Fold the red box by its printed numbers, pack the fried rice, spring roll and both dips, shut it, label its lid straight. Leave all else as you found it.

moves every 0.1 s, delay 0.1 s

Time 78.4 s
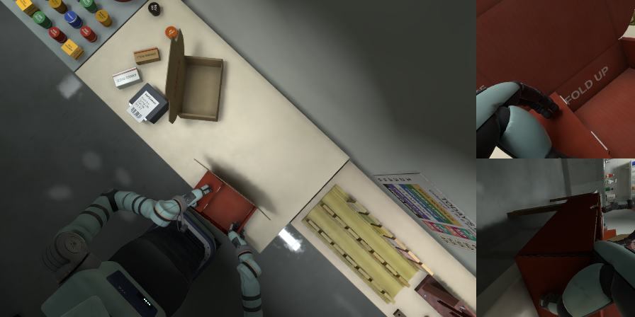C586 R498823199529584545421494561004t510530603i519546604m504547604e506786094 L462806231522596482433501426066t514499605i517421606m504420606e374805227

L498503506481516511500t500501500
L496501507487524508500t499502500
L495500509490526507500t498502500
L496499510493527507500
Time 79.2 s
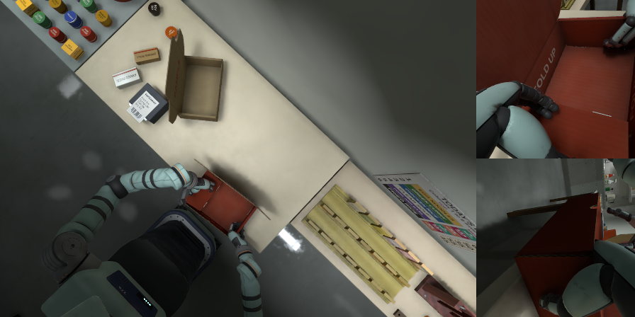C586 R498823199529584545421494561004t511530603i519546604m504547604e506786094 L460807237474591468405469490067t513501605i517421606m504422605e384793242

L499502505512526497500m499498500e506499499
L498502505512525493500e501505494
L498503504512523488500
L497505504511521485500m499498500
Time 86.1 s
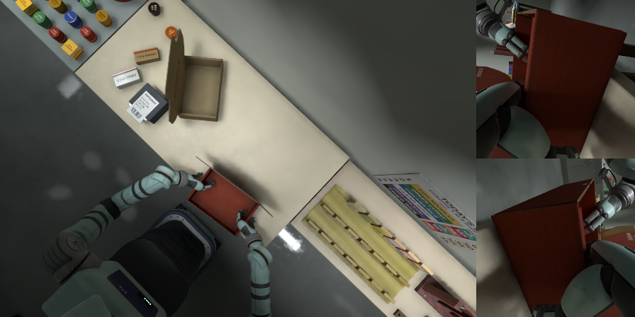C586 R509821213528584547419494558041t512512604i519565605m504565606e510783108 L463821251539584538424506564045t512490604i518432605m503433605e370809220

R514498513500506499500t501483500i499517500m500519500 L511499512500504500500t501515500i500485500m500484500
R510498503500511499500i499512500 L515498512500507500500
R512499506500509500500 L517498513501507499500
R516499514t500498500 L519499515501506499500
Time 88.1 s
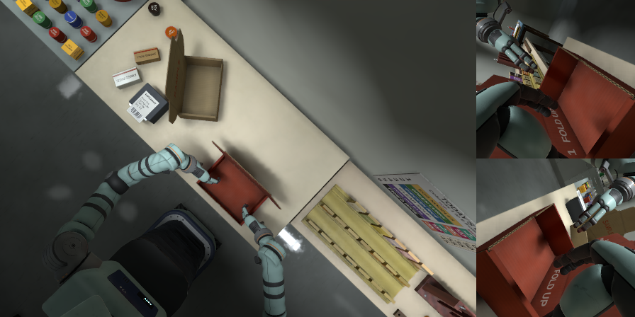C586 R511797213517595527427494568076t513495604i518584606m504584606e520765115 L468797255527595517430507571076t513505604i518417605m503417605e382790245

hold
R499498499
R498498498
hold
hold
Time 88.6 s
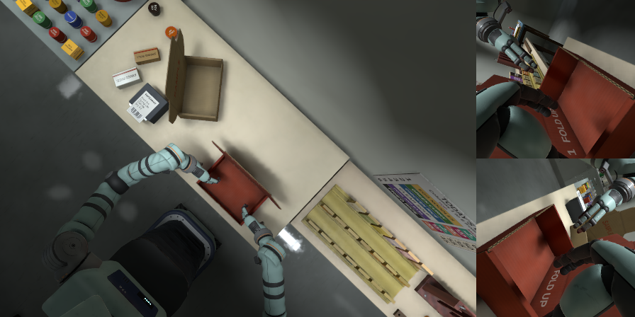C586 R511797213517595527427494568076t513495604i518584606m504584606e520765115 L468797255527595517430507571076t513505604i518417605m503417605e382790245

hold
R505495475498513506500 L477498512499487497500t500496501i500501500e480510495
R510493449496526511500 L455496526498474495500t500492501i499504501m500502500e458518490
R510491438495530513500 L446495529499470495500t500497501i500501501m500501500e452517488
R511491438494531513500e495478438 L445495529499470495500t500493501i500504501m500502500e455514485
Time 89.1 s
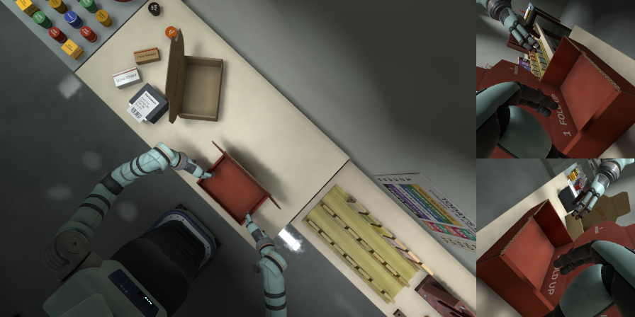C586 R514795199513597520447490584076t513495604i518584606m504584606e521760096 L456796263526594522415512552070t513500605i518419606m503418605e368796241

R513493440494531513500 L447496531498470494500t500504499i500499499m500501500e460512482
R512494445495528513500 L448497533498469495500e465511480
R507496466496517508500 L447497532498469495500e471509479
R501498488498506503500 L447496532499469495500m500499500e475508479
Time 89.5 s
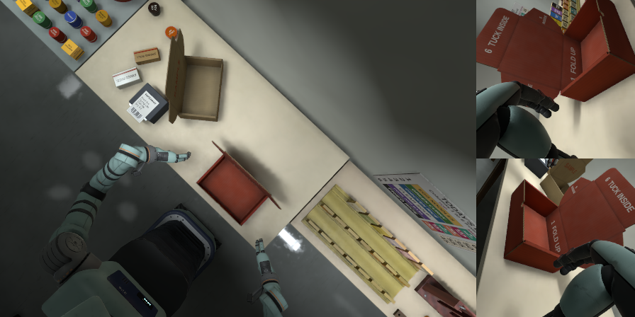C586 R518792174501599510489490599076t513495604i518584606m504584606e516748074 L433795276522593530402520508071t513502605i518419606m503419605e351801233

L448497533499469495500e481507481
L449497534498469495500e488506484
R500499499 L452498537498468496500e496505490
L457499541497468496500e504503497
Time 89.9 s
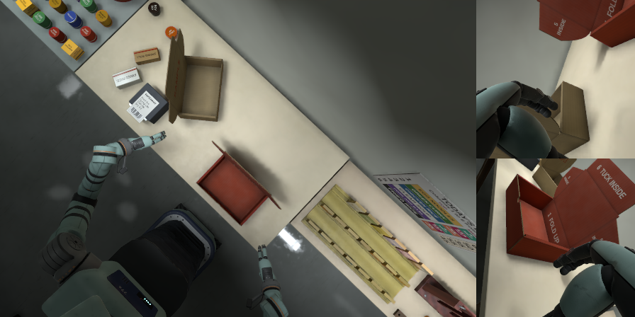C586 R518792173499600509491491599076t513495604i518584606m504584606e516748074 L413794290515592535409527469073t513503604i518418605m503418605e345803227

L463502546496469496500e512500505
L469504551496469496500e519497512
L474506555496469496500e525494519
L477506556495469497500
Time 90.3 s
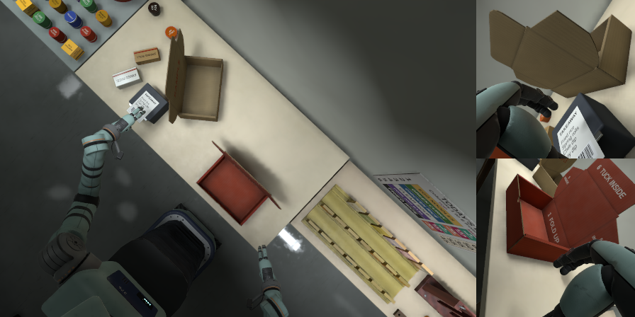C586 R518792173499600509491491599076t513495604i518584606m504584606e516748074 L395796313504594533440529426073t513504604i518418605m503418605e352802231

L479506555495469497500
R499498499 L480505553495469496500
L482504549495469496500
L484503546496469496500
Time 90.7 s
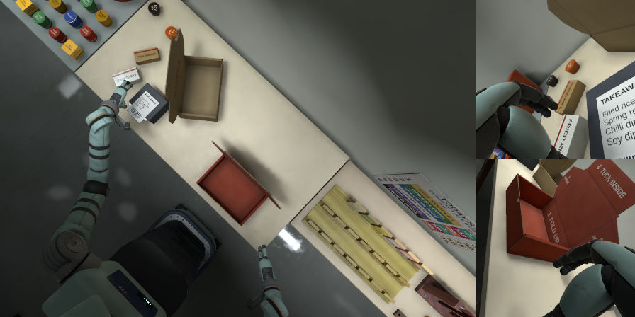C586 R518792173499600509491491599076t513495604i518584606m504584606e516747074 L386799337496597524481523404073t513504604i518418605m503418605e364794244

L485505545496469495500
L486510541496471495500
L490522528497479497500
L495530515499488498500
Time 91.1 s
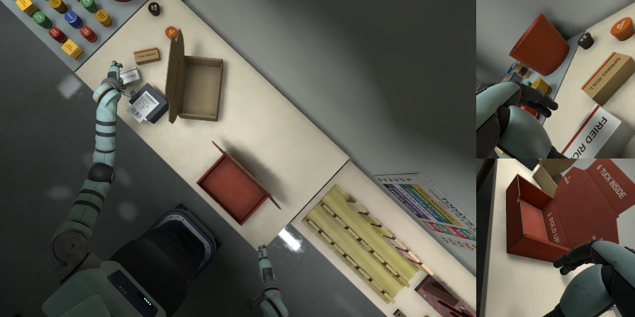C586 R518792173499600509491491599076t513495604i518584606m504584606e516747074 L380804355495599514525515404073t513504604i518418605m503418605e372779256

L497521506500495499500
hold
hold
hold
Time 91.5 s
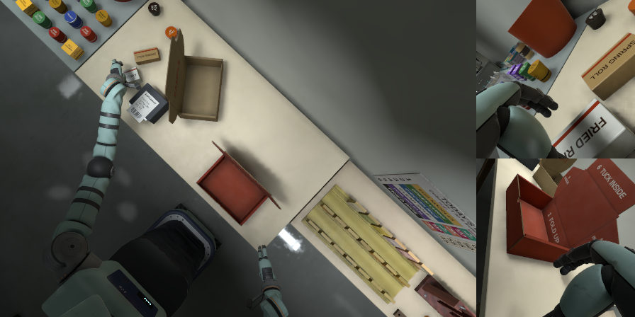C586 R518792173499600509491491599076t513495604i518584606m504584606e516747073 L379812358496599513532514406073t513504604i518418605m503418605e373778257

L500499499
hold
R500499499
R500499498
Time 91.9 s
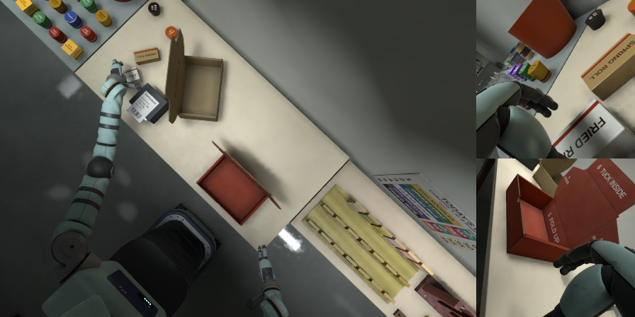C586 R518792173499600509491491599076t513495604i518584606m504584606e516747074 L379812358495599513532514406073t513504604i518418605m503418605e373778257

R500499498
hold
hold
L500508499500499500500t500496500i500503500m500502500
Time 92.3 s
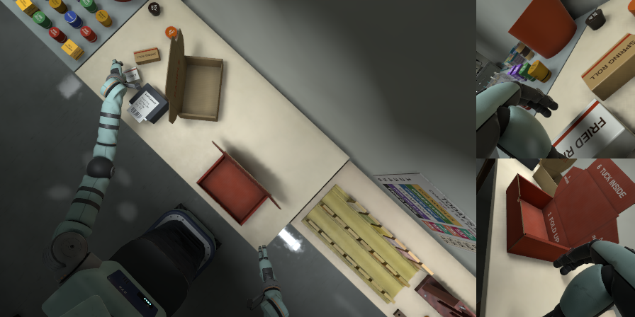C586 R519792173499600509491491599076t513495604i518584606m504584606e516747073 L379812358495599513532514406073t513504604i518418605m503418605e373778257

L500517499t500494500i500505500m500505500
L499520499t500494500i500505500
L498519499t500494500i500505500m500505500
L499511499t500494500i500505500m500505500
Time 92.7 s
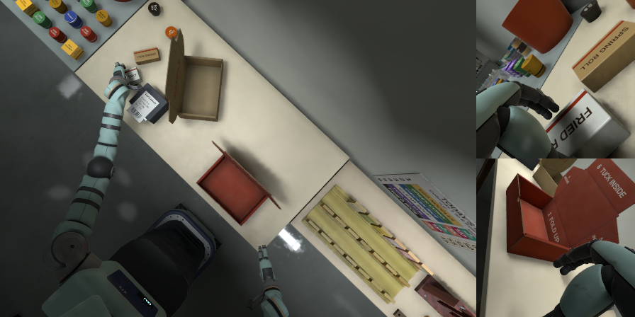C586 R519792173499600509491491599076t513495604i518584606m504584606e516747073 L379821358495599513532514406062t513497604i518423605m503423605e372778257

Lt500494500i500505500m500505500
Lt500495500i500505500m500505500
Lt500501500i500501500m500505500
Lt500498500i500501500m500501500
Lt500493500i500504500
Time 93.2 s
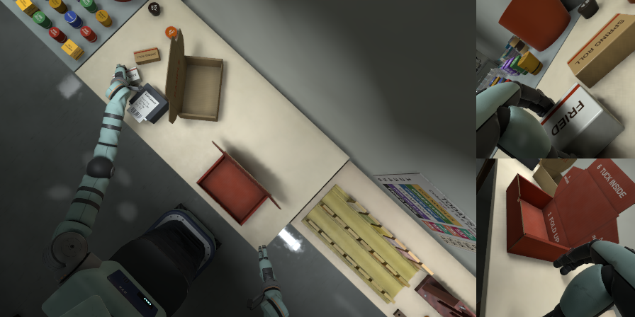C586 R519792173499600509491491599076t513495604i518584606m504584606e516747073 L379822358495599513532514406054t513494604i518428605m504427606e372778257

Lt500488499i500507500m500501499
Lt500487499i500507500m500503499
Li500508500m500505499
Li500509500
hold
L500497498t501488500
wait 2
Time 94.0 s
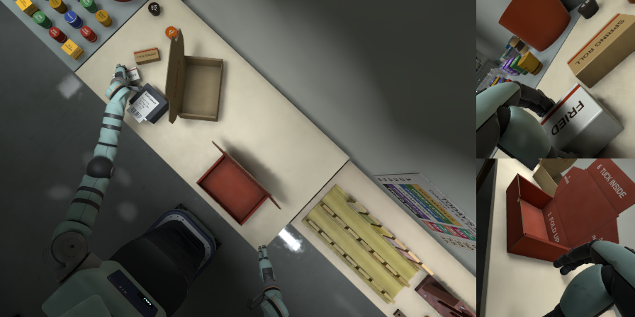C586 R519792173499600509491491599076t513495604i518584606m504584606e516747073 L379822358495599513532514406051t513492604i518429605m504428605e372778257

hold
L500480499
L500461498
L502448492501502500500
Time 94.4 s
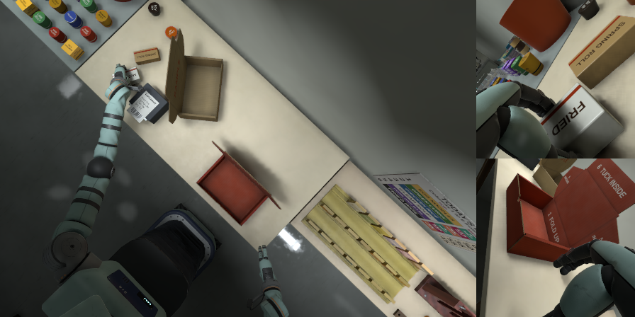C586 R519792173499600509491491599076t513495604i518584606m504584606e516747073 L379816358495599513532514406051t513492605i518429605m504428605e373778257

L505444483502505500500
L509454466504512501500e500527480
L514469449506518501500e495540467
L518480441507521501500
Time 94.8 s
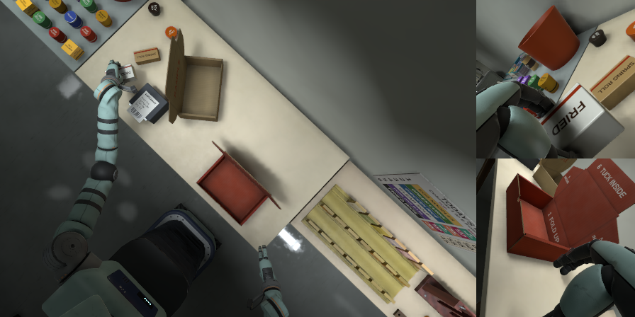C586 R519793173499600509491491599076t513495604i518584606m504584606e516747073 L383796347497598519520519404051t513492605i518429605m504428605e372790248

L521486440506522501500
L526493441503522501500
L530498444502522500500
L534503446500523500500
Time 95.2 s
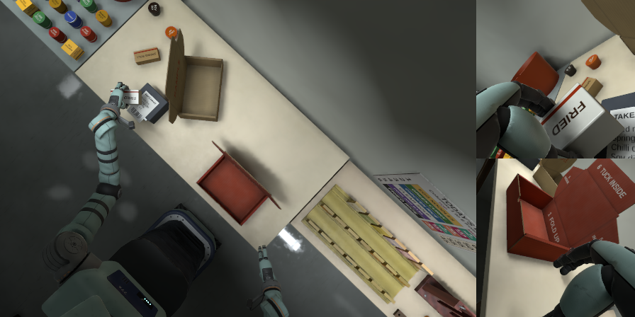C586 R519792173499600509491491599076t513495604i518584606m504584606e516747073 L393791322503596527488527405051t513492605i518429605m504428605e372803232

L537506448499523500500e497515472
L538508449499522500500e485512477
L538508449499522500500e477509483
L539508450498523500500e480506488
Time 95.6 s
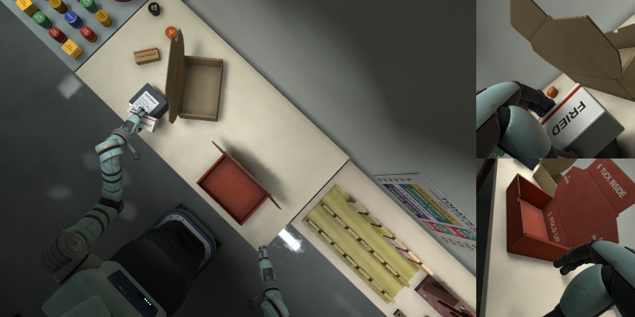C586 R519792173499600509491491599076t513495604i518584606m504584606e516747073 L409794299511596526457528414051t513492605i518429605m504428605e366808221

L541508452497524500500
L544506454498525500500
L546503456498526501500
L548500458498527502500
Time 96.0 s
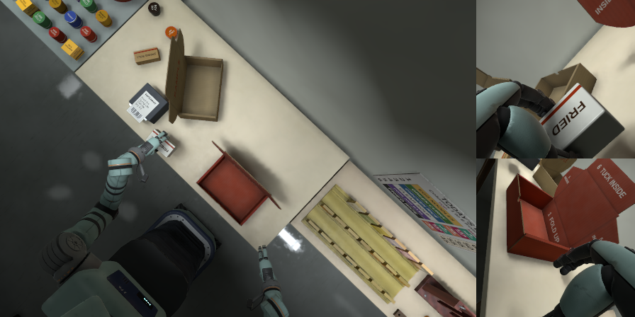C586 R519792173499600509491491599076t513495604i518584606m504584606e516747073 L428797278517597519429526434051t513492605i518429605m504428605e366810218

L551498460499527502500e513494514
L551498462499527502500e512491521
L550499462498528502500
L550499462498528502500
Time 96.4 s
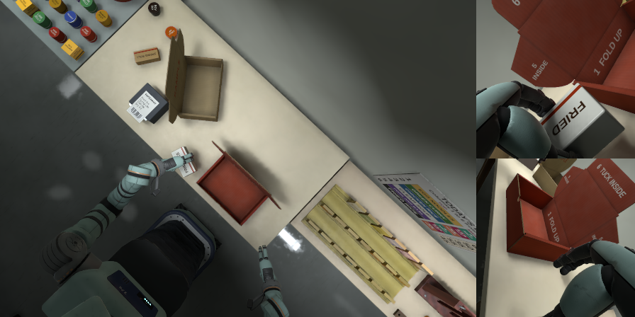C586 R519792173499600509491491599076t513495604i518584606m504584606e516747073 L450797261519598511408521467051t513492605i518429605m504428605e373806225

L551498462499527501500
L551497461499527501500e538486509
L551497461499528502500e537480516
L551498462499527502500e538475518
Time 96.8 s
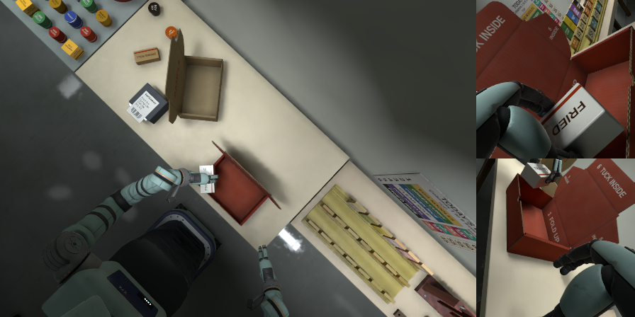C586 R519792173499600509491491599076t513495604i518584606m504584606e516747073 L470797246518598503402518502051t513492605i518429605m504428605e384802228

L551498463499527502500e540470517
L551497462499527502500e543462517
L547497464499525502500e541458516
L528497478499515501500e526471509
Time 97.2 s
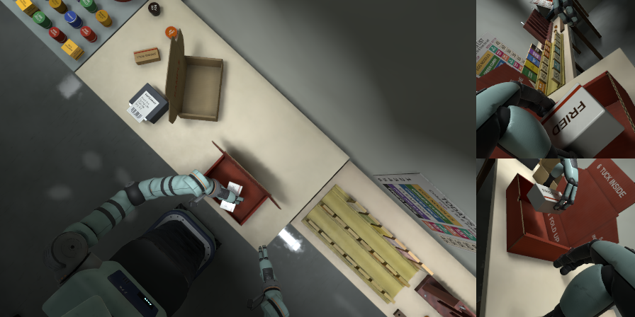C586 R519792173499600509491491599076t513495604i518584606m504584606e516747073 L495797227513599495412514545051t513492605i518429605m504428605e406784238

L508498494
L499498500499501499500
hold
hold
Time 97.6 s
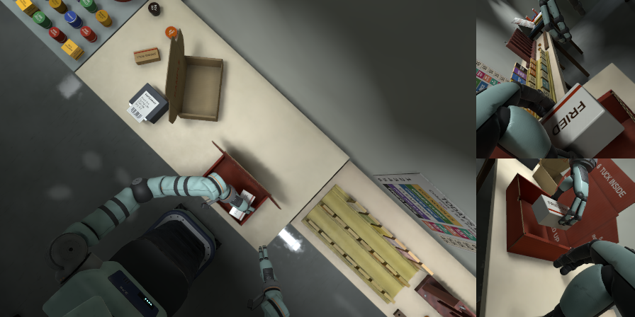C586 R519792173499600509491491599076t513495604i518584606m504584606e516747073 L500797224512599493416514553051t513492605i518429605m504428605e408781238

Lt502488498i499508499m500503500
hold
hold
L498499501
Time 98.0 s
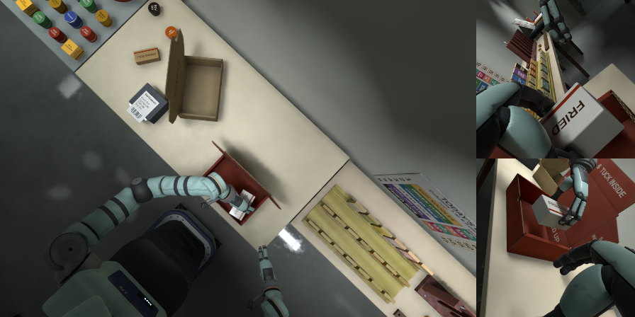C586 R519793173499600509491491599076t513495604i518584606m504584606e516747073 L500797224512599493416514553051t514492604i517429605m503428605e408782238

hold
hold
hold
L502512505
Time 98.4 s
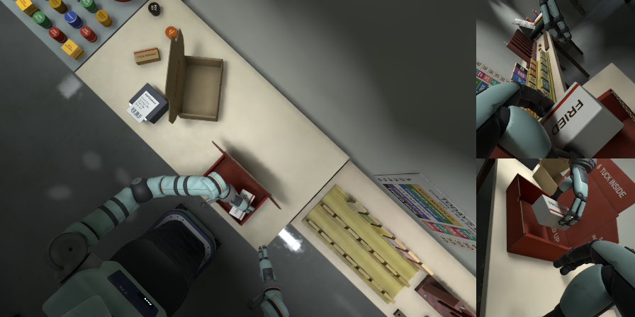C586 R519792173499600509491491599076t513495604i518584606m504584606e516747073 L500797224512599492416514553051t514492604i517429605m503428605e408782238

L505526510t499488499i500508500e500502498
L503532507e497503500
L500532503e496507497
L498531500e496507495
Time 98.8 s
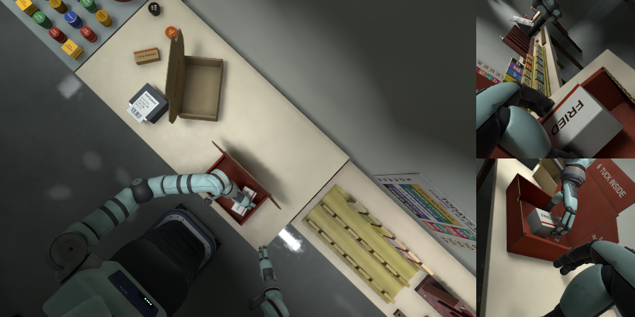C586 R519793173499600509491491599076t513495604i518584606m504584606e516747073 L502811227511599492416514553051t513491604i517429605m503428605e407784237

L498527500e496503499
L498519500e498501500
L498513500e500502498
L499506500
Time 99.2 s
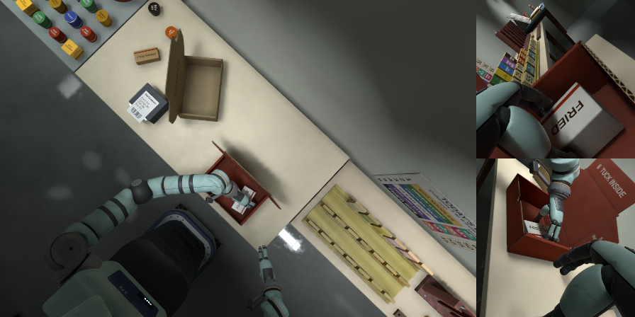C586 R519792173499600509491491599076t513495604i518584606m504584606e516747073 L501821227512599493416514553051t513491604i517429605m503428605e406785237

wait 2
Lt500494500i500504500m500502500
L499498500t501500500i500501500m500501500
Lt500501500i500499500m500499500
L498495500t500501500i500498500m500498500
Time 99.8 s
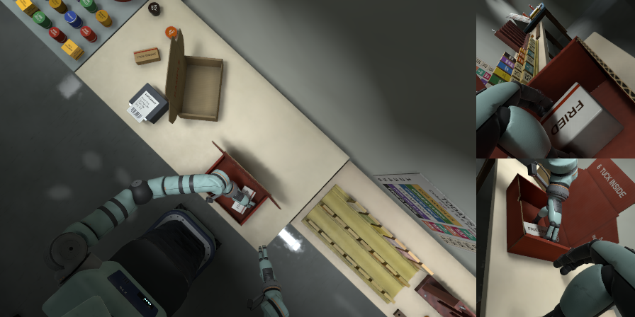C586 R519793173499600509491491599076t513495604i518584606m504584606e516747073 L502821227512599493416514553053t513493604i518428605m503428605e406785236

L498483499t500501500i500497500m500497500
L499469499t500502500i500497500m500497500
L499464500t500507500i500494500m500495500
R498499499 L496464501500499500500t500506500i500496500
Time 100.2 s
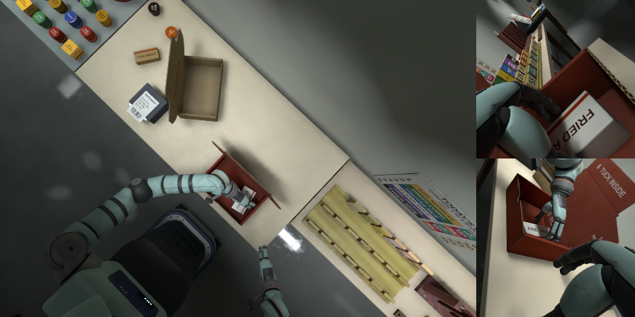C586 R519792173499600509491491599076t513495604i518584606m504584606e516747073 L502812227512599493416514553058t513495604i518425605m503425605e406782240

R498499494 L483465505500498500500i500498500m500498500
R497498489 L468470510500496500500t500501500
R496497488 L455480514500494500500
R496498487 L446490517500492501500
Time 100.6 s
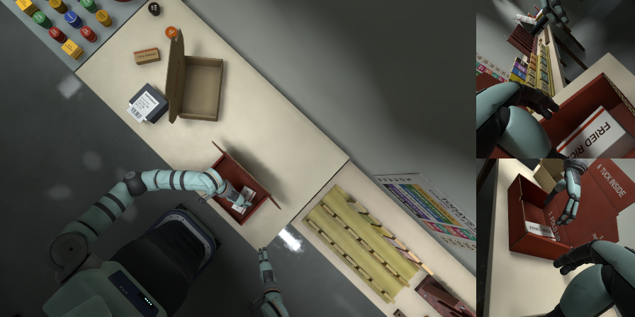C586 R518793170499600509491491599076t513495604i518584606m504584606e514744070 L493799230512599494414514549066t513500604i518422605m503422605e396781248

R496499487 L442495518500492502500
R496499487 L443495518499492502500e447505511
R497498487 L443495518499492501500
R497498487 L443496518500492501500
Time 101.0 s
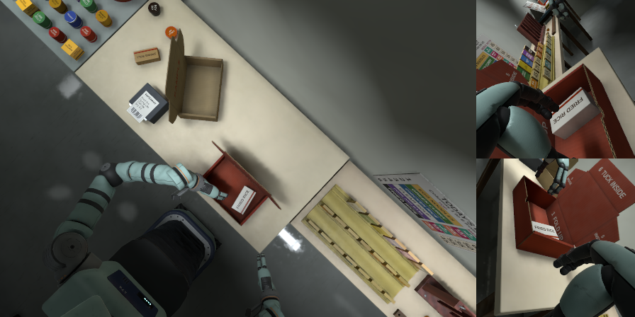C586 R517793165499600509491491599076t513495604i518584606m504584606e512740066 L471797237512599495409513539066t513500604i518422605m503422605e378783253

R497499487 L443496518500492502500
R497499487 L443496518500492502500e443491499
R497498487 L443495518500492502500e443490494
R497498486 L443495518500492502500e442487490
